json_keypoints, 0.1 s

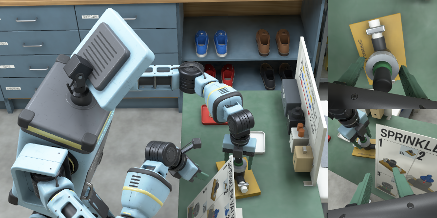R 477 -94 259, 44 46 -77, 72 -70 -1, 42. L 577 124 86, 0 1 -100, 100 -2 0, 70. Base. Camera 699 -1218 1501, -21 73 -65, 97 23 -5
{"right": {"points": [424.1, -149.6, 351.7, 454.9, -72.9, 259.4, 498.9, -115.9, 258.9]}, "left": {"points": [577.1, 123.1, 206.5, 621.8, 122.8, 86.4, 531.8, 124.6, 86.6]}, "base": [0.0, 0.0, 0.000]}

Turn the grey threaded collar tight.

{"right": {"points": [424.1, -149.9, 351.4, 454.9, -73.1, 259.1, 498.9, -116.1, 258.6]}, "left": {"points": [577.5, 123.3, 206.2, 617.2, 143.6, 86.1, 536.5, 103.6, 86.4]}, "base": [-0.1, 0.1, 0.000]}
